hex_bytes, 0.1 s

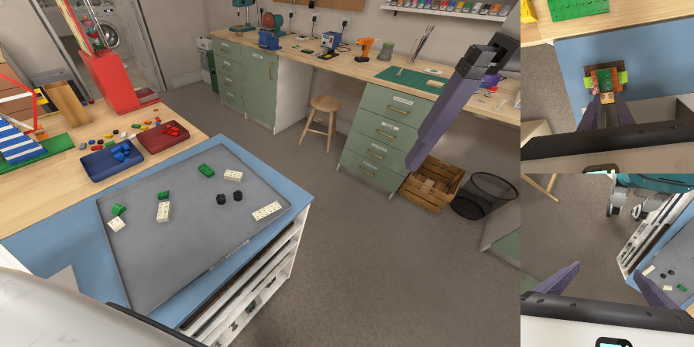R 269 180 183, 0 100 0, -94 0 34, 128. L -779 468 46, 0 100 0, 72 0 69, 30. Base. Head 20 45. Camera 1368, 0 71 71, 100 0 0

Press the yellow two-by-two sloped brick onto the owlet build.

800800800800800800000800802816800800800FF1800800800800800
